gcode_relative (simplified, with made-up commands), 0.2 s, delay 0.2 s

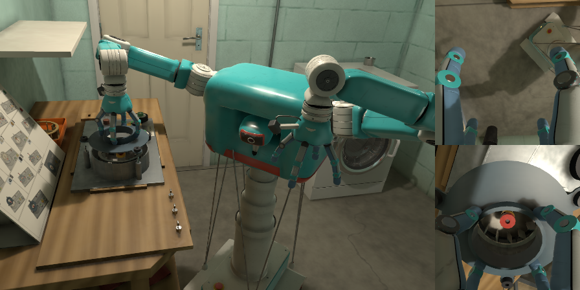R 436 -293 136, 0 0 -100, -54 84 -1, 85, tips 0 -50 124, 49 0 123, 0 48 123, -49 0 123. L 394 261 210, 0 0 -100, 0 -100 0, 126, tips 0 73 123, 73 0 123, 0 -73 123, -73 0 123. Base. Camera 1054 435 603, -75 -46 -47, -55 83 6

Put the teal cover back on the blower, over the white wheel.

T1 G91 G1 X0.0 Y0.0 Z0.0 A0.0 B0.0 C0.0 S70.3
